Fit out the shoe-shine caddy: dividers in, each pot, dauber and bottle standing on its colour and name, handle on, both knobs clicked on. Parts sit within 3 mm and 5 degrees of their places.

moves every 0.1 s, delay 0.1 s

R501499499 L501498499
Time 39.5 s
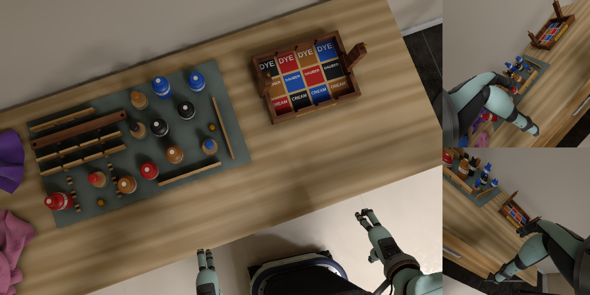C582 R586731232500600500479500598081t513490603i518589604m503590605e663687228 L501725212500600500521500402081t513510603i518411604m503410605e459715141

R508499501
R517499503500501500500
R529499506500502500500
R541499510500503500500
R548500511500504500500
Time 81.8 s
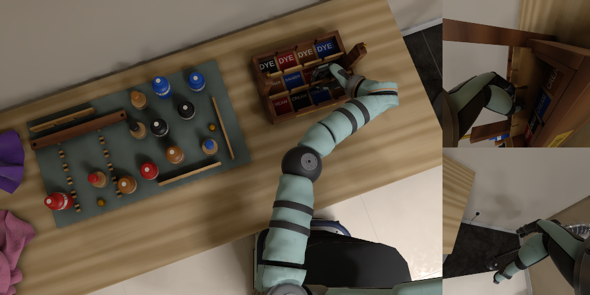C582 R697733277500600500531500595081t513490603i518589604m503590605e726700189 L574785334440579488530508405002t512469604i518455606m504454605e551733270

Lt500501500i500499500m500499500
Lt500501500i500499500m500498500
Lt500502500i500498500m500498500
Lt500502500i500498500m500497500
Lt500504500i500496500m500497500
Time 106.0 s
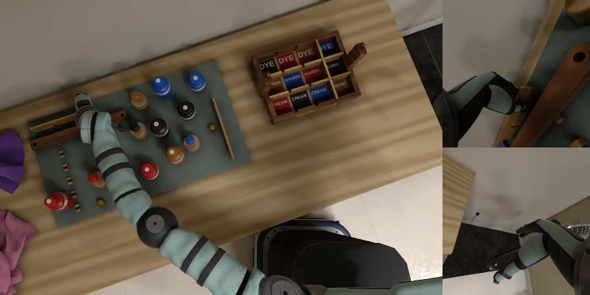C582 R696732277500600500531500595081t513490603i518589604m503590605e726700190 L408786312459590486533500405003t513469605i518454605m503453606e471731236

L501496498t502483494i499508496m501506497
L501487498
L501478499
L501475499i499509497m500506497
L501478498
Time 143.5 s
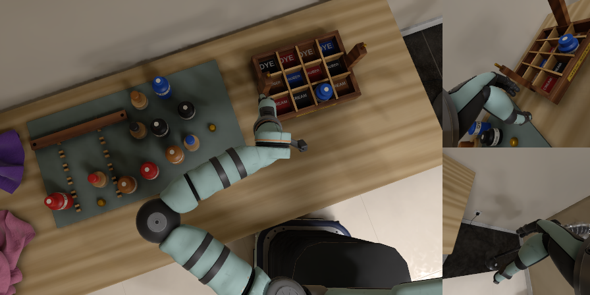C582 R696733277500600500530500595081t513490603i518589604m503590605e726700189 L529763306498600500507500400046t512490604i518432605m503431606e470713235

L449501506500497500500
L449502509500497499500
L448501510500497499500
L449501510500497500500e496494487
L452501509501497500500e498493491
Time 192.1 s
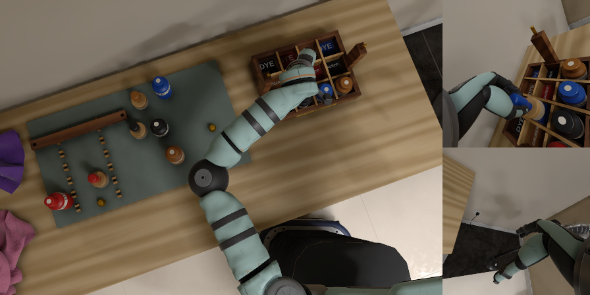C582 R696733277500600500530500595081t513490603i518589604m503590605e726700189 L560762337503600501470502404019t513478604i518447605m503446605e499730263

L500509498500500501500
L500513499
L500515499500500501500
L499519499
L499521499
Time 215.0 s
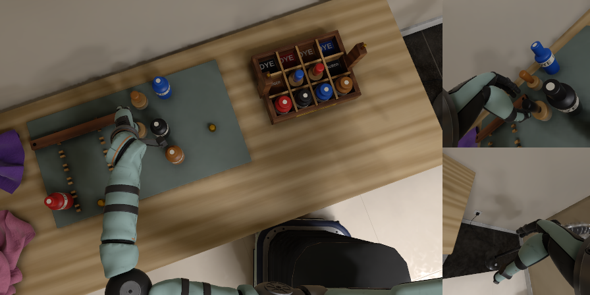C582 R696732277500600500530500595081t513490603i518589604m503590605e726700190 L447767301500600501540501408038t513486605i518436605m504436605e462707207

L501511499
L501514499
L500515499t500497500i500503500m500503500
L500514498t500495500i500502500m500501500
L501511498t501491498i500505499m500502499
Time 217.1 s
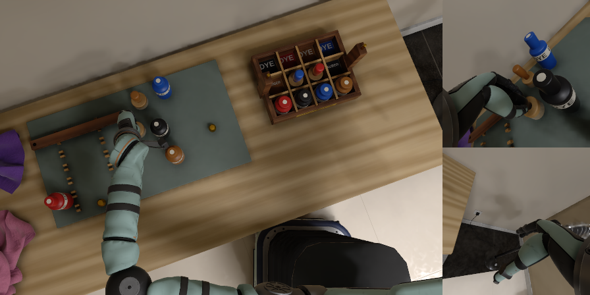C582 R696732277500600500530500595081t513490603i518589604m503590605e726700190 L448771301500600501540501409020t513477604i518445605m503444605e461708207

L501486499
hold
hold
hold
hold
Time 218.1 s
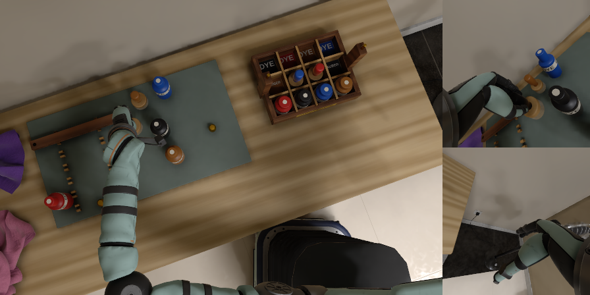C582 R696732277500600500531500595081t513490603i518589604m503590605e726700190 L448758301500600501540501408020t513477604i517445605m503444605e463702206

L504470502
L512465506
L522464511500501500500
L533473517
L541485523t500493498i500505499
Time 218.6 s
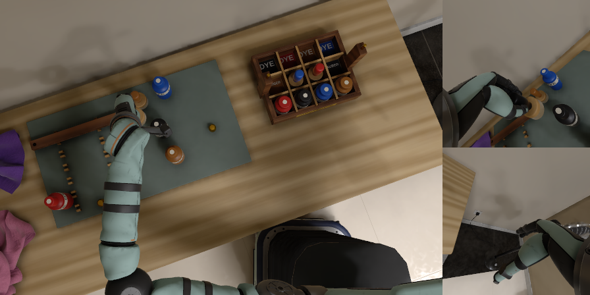C582 R696732276500600500531500595081t513490603i518589604m503590605e726700190 L457742306500600500540500408020t513477604i517445605m503444605e462707211

L544494526500501500500t500492498
L546499527
L547501526
L546502526501501500500
L546502525501502499500
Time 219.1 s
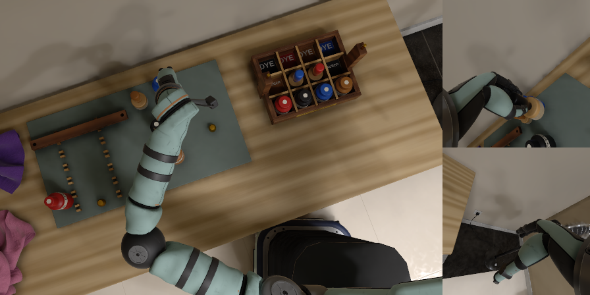C582 R696733277500600500530500595081t513490603i518589604m503590605e726700190 L482742321500600500538500408019t512477604i518445605m503444605e468719231

L546502525
L545502526
L545503526501501500500
L546503524
L547502522500501500500
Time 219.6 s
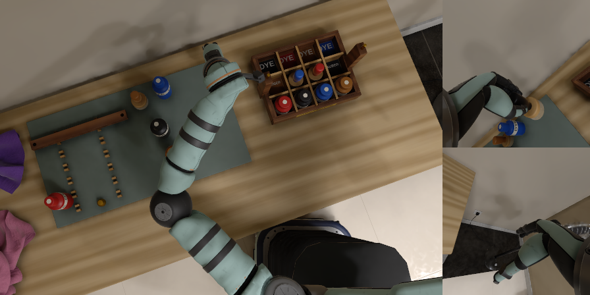C582 R696733277500600500531500595081t513490603i518589604m503590605e726700189 L508744336500600501537501407019t512476604i518445605m503444605e483724251

L548501521501502499500
L549502519
L550502515
L550502513500501500500
L551502510
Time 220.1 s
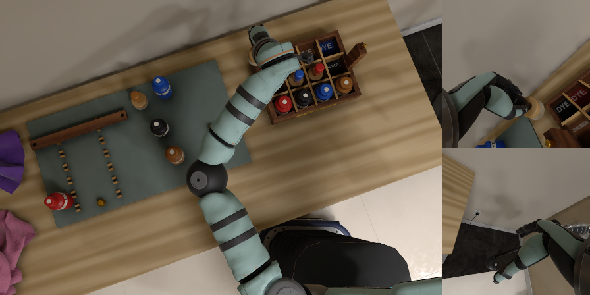C582 R696733277500600500531500595081t513490603i518589604m503590605e726700189 L535746347501600500535500406019t512476604i518445605m503444605e503724265

L552502506501501499500
L552501502
L552502498501501499500
L552502495
L551502494501501500500
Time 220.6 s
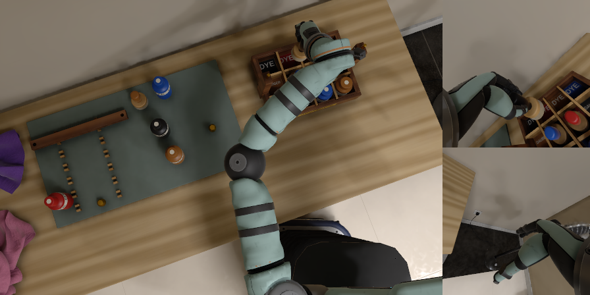C582 R696733277500600500531500595081t513490603i518589604m503590605e726700189 L565748348502600501533501406019t512476604i518445605m503444605e523724272

L550502493
L547504493500501499500
L537511495
L525518496
L512519497
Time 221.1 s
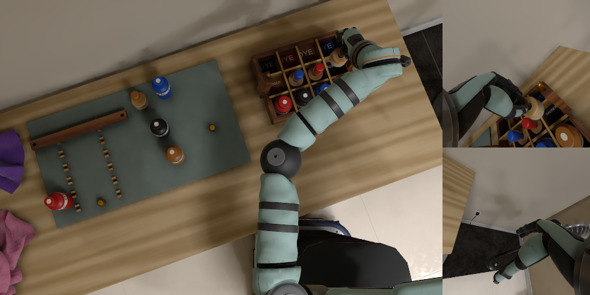C582 R697733277500600500531500595081t513490603i518589604m503590605e726700189 L588754346502600501532501405019t512476604i518445605m503444605e540725272

L503517498
L499516498
L498514498
L498508498
L499501499
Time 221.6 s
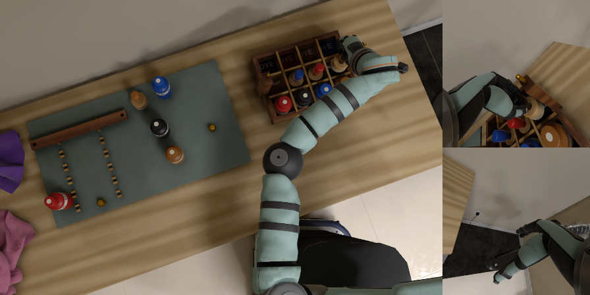C582 R696733277500600500530500595081t513490603i518589604m503590605e726700189 L589763346502600501532501405019t512476604i518445605m503444605e540730272

hold
hold
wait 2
L498498498
L497498498e498497501
hold
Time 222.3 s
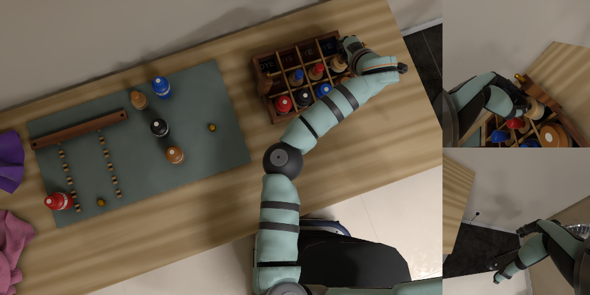C582 R696733277500600500530500595081t513490603i518589604m503590605e726700189 L588763346502600501532501405019t512476604i518445605m503444605e540729272

hold
hold
hold
L499503499501501501500
L500508499
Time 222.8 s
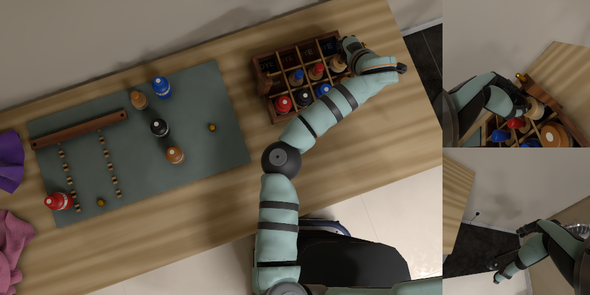C582 R696733277500600500531500595081t513490603i518589604m503590605e726700189 L588764346502600502531501405019t512476604i518445605m503444605e539729272

L500512499501500501500
L499515500t502492498i500505498
L499519499
L499521498
L499516499
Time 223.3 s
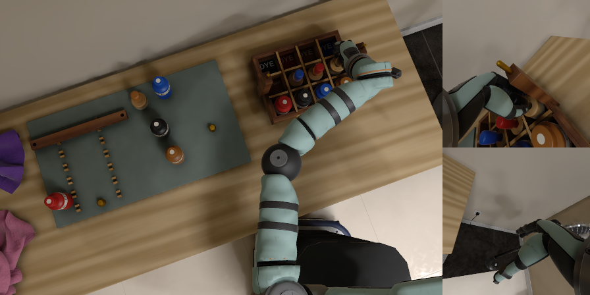C582 R696733277500600500530500595081t513490603i518589604m503590605e726700189 L588773346500600503531502405019t513476604i518445605m503444605e540734271

L499509499t501494499i500504500
L499503498t500498500i500501500m500501500
Lt500501500i500499500m500499500
Lt500502500m500498500
Lt500502500i500498500m500498500
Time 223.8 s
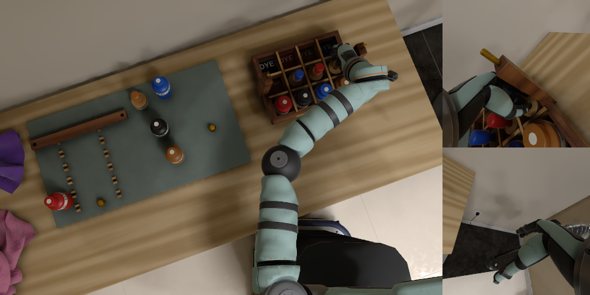C582 R696733277500600500531500595081t513490603i518589604m503590605e726700189 L588776346501600503531502405022t513478604i518444605m503443605e540736271

Lt500503500i500498500m500497500
Lt500506500i500494500m500494500
hold
Li500495500
hold
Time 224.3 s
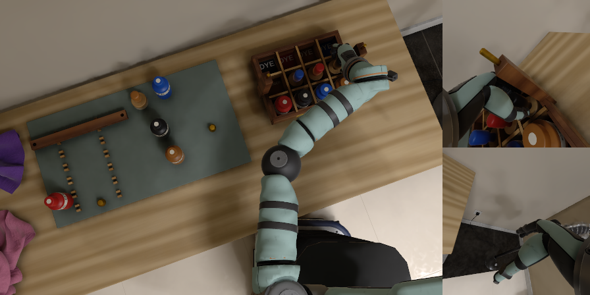C582 R696733277500600500530500595081t513490603i518589604m503590605e726700189 L588776346501600503531502405034t513484604i518438605m503437605e540736271

hold
Lt500501500
Li499500500
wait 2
L499488499
L499477499
L499475498
L498477498
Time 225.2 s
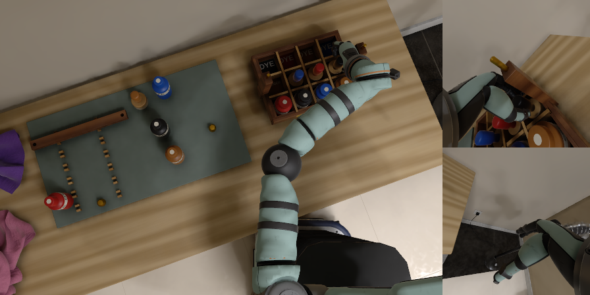C582 R696733277500600500530500595081t513490603i518589604m503590605e726700189 L589771346501600503531502405036t513485604i517437605m503437605e540733272

L497476499
L494475500499499500500t500501500i500499500m500499500
L484476503499499501500
L472478506500499501500e486487502
L459486509500498501500
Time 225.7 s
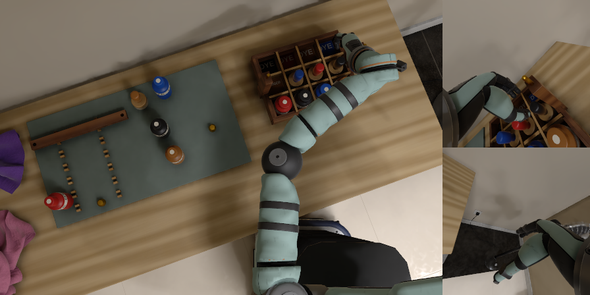C582 R697733277500600500530500595081t513490603i518589604m503590605e726700189 L584758348500600502532502405037t513485604i517436605m503436605e536726273

L450494511499498501500
L447499510498498502500
L447499509499497502500
L447498506499497502500
L446499503499497502500
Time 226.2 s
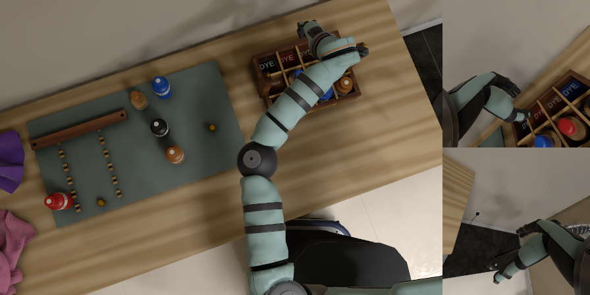C582 R696733277500600500530500595081t513490603i518589604m503590605e726700189 L556756354497600500537501407037t513485604i517436605m503436605e521726271

L445498500499497502500
L445498497499497503500e472498492
L446498494499497503500e472497491
L447499491499497502500
L448499488499497502500
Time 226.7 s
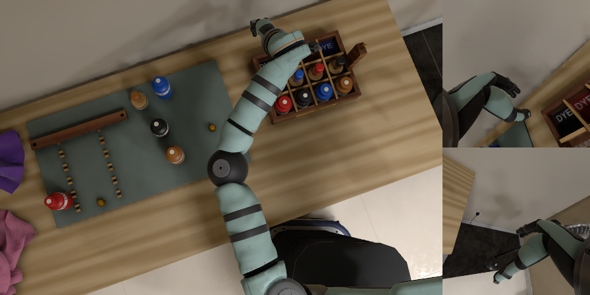C582 R696733277500600500530500595081t513490603i518589604m503590605e726700189 L527756353493600497542501409037t513485604i517436605m503436605e504726266

L448499486498496503500
L448498483498496503500
L450498480498497502500
L451499479499497502500
L450499478499496503500
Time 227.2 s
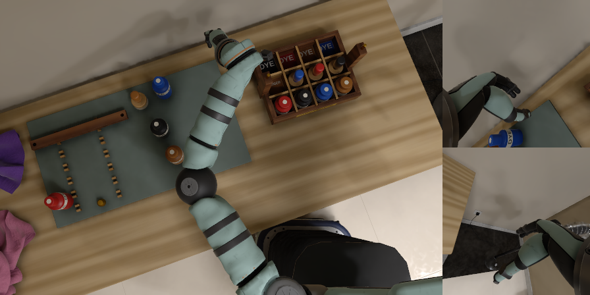C582 R696733277500600500530500595081t513490603i518589604m503590605e726700189 L498756344489599494547500412037t513485604i517436605m503436605e487726255

L450498478498497502500
L451498478498497502500
L451499478499497502500e480494479
L451499478499497502500e482492479
L451499478499497502500
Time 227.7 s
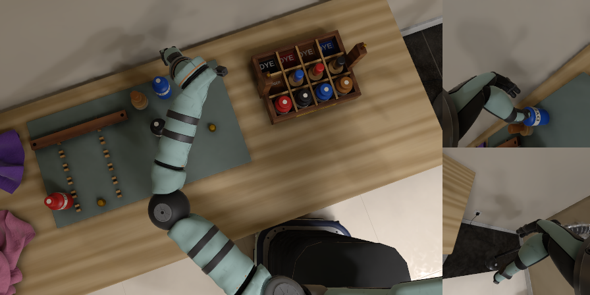C582 R696733277500600500530500595081t513490603i518589604m503590605e726700189 L471756332485599491552500415037t513485604i517436605m503436605e475723242

L453499479499498502500
L460504482
L468510485499498501500
L480515491
L492518496500499501500
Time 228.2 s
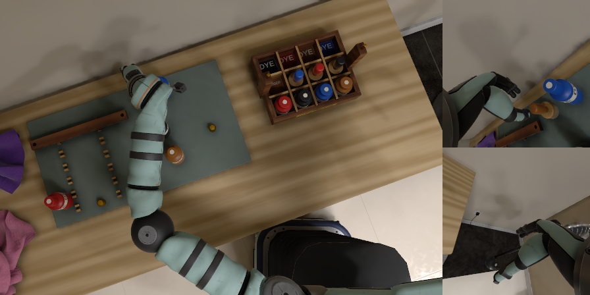C582 R696732277500600500530500595081t513490603i518589604m503590605e726700189 L449760323483598488555500417037t513485604i517436605m503436605e469723234

L498517498
L500513498
L501506498
hold
hold
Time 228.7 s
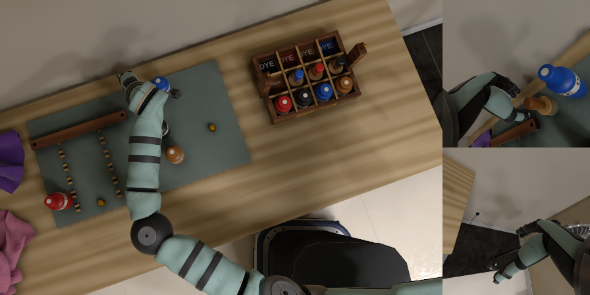C582 R696732277500600500530500595081t513490603i518589604m503590605e726700189 L447767322483598488556500417037t513485604i517436605m503436605e469725233

hold
hold
hold
L502499500
hold
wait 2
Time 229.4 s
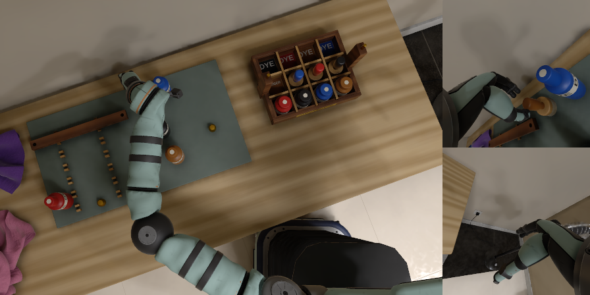C582 R696732277500600500530500595081t513490603i518589604m503590605e726700189 L448767323483598488556500417037t513485604i517436605m503436605e469725233

L500504498
L500511498
L500514498
L500514498t500497500i500502500m500503500
L500513498i500501500m500501500
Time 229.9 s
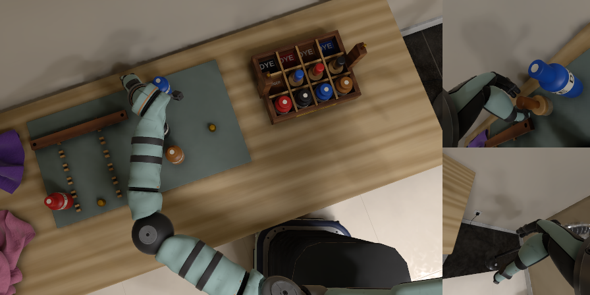C582 R696732277500600500531500595081t513490603i518589604m503590605e726700189 L448774322483598488556500417037t513485604i517436605m503436605e469728233

L500511498t500493499i500504500m500502500
L500506499t500499500i501500500
Lt500496500i500503500m500502500
L501498499t500502500i500501500m500501500
Lt500499500i500502500m500502500
Lt500496500i500504500m500505500
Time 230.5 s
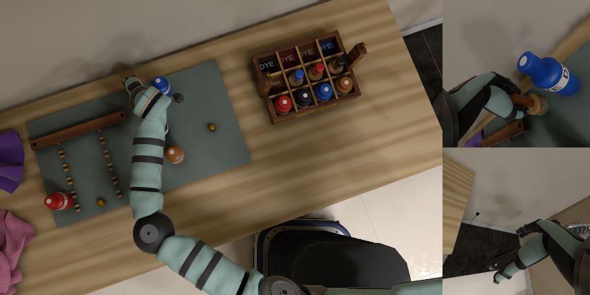C582 R696732277500600500530500595081t513490603i518589604m503590605e726700189 L448777322483598488556500417029t513481604i518439605m503439605e469729233

Lt500496500i500504500
Lt500496500i500504500m500505500
Lt500496500i500504500m500505500
Lt500501500i500505500m500505500
Lt500499500i500501500m500500499
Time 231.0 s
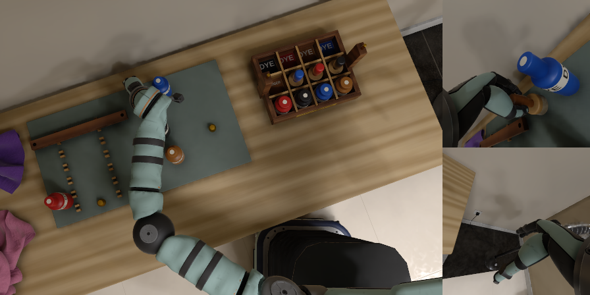C582 R696732277500600500531500595081t513490603i518589604m503590605e726700189 L448777322483598488556500417021t513477605i518444605m503445606e469729233

Lt500494498i500502499m500500499
L500497499t500490498i500503499m500500499
L500488499m500502500
L500478499t500494499
L501475498t500496499
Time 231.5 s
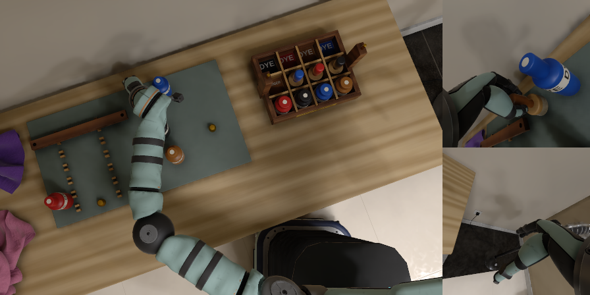C582 R696732277500600500530500595081t513490603i518589604m503590605e726700189 L448774322483598488556500417019t513476604i518444605m503444605e469727233

L501478498
L500486499
hold
hold
hold
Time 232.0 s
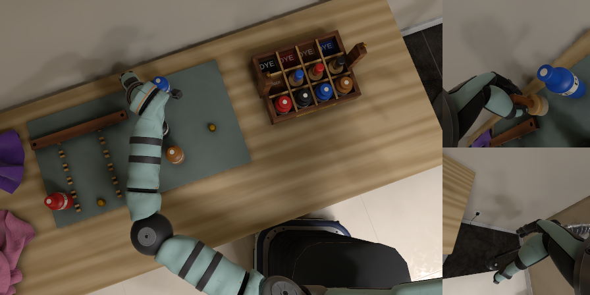C582 R696733277500600500531500595081t513490603i518589604m503590605e726700189 L448767322483598488556500417020t513477604i518445605m503445606e469725233

L501489499
L501480499
L500478498
L501479498
L504474499
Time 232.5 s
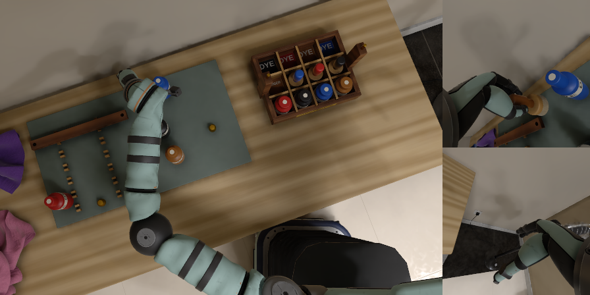C582 R696732277500600500530500595081t513490603i518589604m503590605e726700189 L448759322483598488556500417020t513477604i518445605m503445606e469722233

L509467500
L521463501
L532463502
L542470503
L548477504t501494499
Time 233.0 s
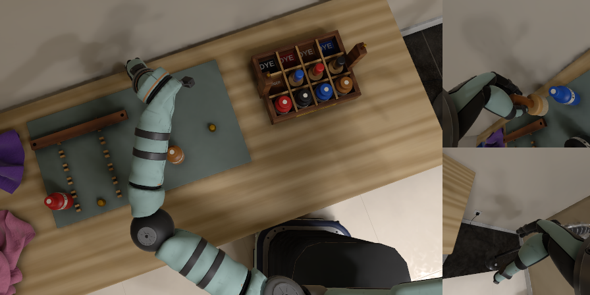C582 R696732277500600500531500595081t513490603i518589604m503590605e726700189 L462742324483598489556500417020t513477604i518445605m503445606e472717237

L550481504500501500500t501493499m500503499
L551483504t502492498i499504498e514493519
L551484504500500500500
L551484504t501492498i499506499m501504499
L551483504501500500500t500492498i500506499
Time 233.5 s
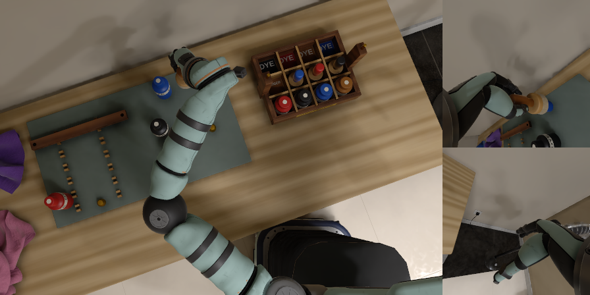C582 R696732277500600500531500595081t513490603i518589604m503590605e726700190 L490733327482598489555501417019t514476604i517444605m503445605e479713247

L551483504
L551484503
L551484503
L550484504500500500500
L550485504
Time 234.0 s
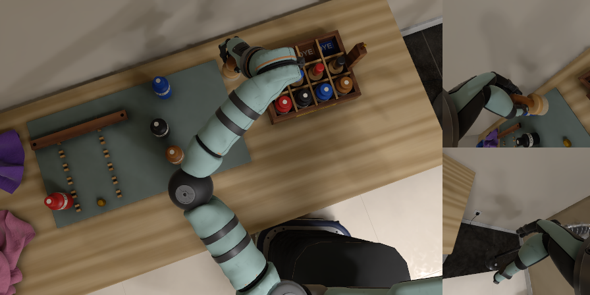C582 R696733277500600500531500595081t513490603i518589604m503590605e726700189 L518724329481598490555502417019t514476604i518445605m504445606e494706259

L551489504500501500500
L550496503
L543510502
L533523502e523513512
L520531501e513521509
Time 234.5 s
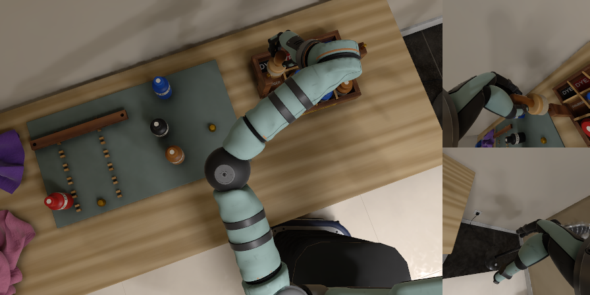C582 R697733277500600500531500595081t513490603i518589604m503590605e726700189 L543727332481598490555502416019t514476604i518445605m504445606e511704267

L509533500
L503527499501500500500t499494499i500505499
L500519499t498495499i500504499
L499522498
L500530498
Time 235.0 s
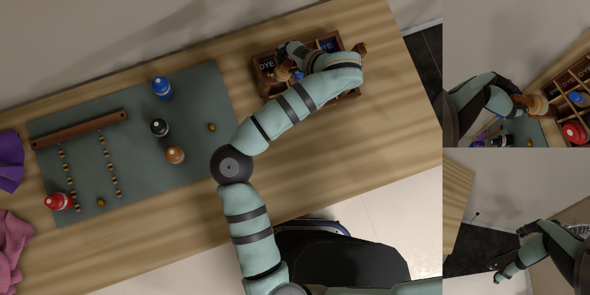C582 R696733277500600500530500595081t513490603i518589604m503590605e726700189 L546743332480598490555503416019t513477605i518445605m504445606e511713268

L499537499t500493498
L498540499
L499533499
L499522499
L499510498
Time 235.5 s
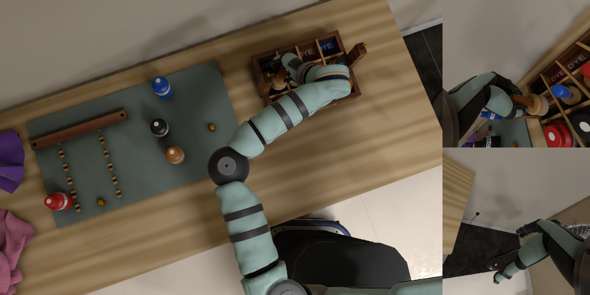C582 R696733277500600500530500595081t513490603i518589604m503590605e726700189 L546762333480598490555503416019t513477604i518445605m504445606e510723268

Lt501493498
hold
hold
Li499504499
hold
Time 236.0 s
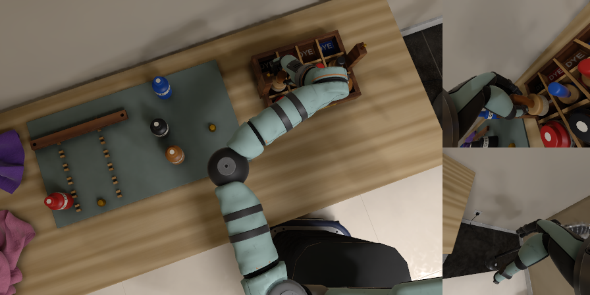C582 R696733277500600500531500595081t513490603i518589604m503590605e726700189 L546762332481598490555503416019t513477604i518445605m504445606e510724268

L498498499
hold
hold
hold
L498503499
L498509500
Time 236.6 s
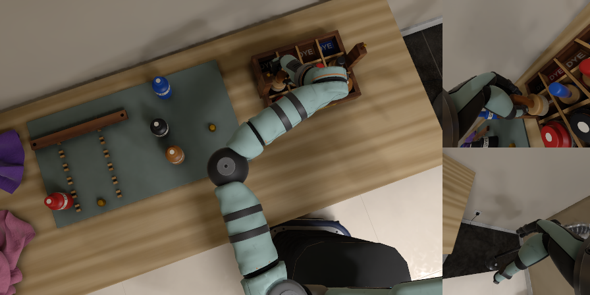C582 R696733277500600500530500595081t513490603i518589604m503590605e726700189 L546762332481598490555503416019t513477604i518445605m504446606e509724268

L499513500500500501500
L499515499
L499519499500500500500
L499521499
L499517499
